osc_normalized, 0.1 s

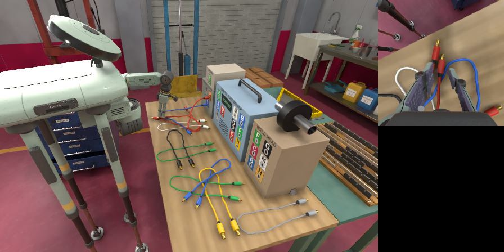R 482 178 869, -14 12 -98, 65 76 0, 34. Base. Camera 63 -882 1549, 41 71 -57, 86 -50 0

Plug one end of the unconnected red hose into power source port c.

[-0.004, 0.008, -0.017, -0.067, -0.071, -0.068, 0.43, 0.000, 0.000, 0.000]
